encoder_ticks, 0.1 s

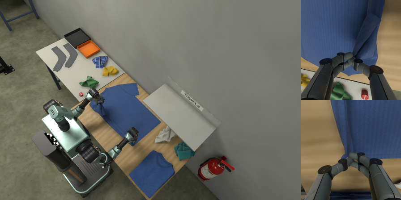R joints 9 4 103 5 -113 1, 454 -257 58, -2 0 -100, 100 0 -2, 0, tips 0 -3 141, 12 4 144, -12 5 144. L joints 8 2 115 2 -111 1, 477 242 116, 21 0 -98, -98 0 -21, 0, tips 0 2 141, 12 -4 143, -12 -5 145. Torso joints 761. Base. Camera -6 -703 1944, 41 30 -86, 72 -69 10
2156,2095,3223,2102,757,2058,0,0,-3,141,12,4,144,-12,5,144,2141,2066,3360,2070,782,2059,0,0,2,141,12,-4,143,-12,-5,145,761,0,0,2048

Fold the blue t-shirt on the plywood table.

2189,2089,3173,2091,754,2052,0,0,18,127,12,-14,133,-12,-15,133,2189,2059,3279,2061,803,2054,0,0,-20,126,12,15,133,-12,15,133,761,0,0,2048
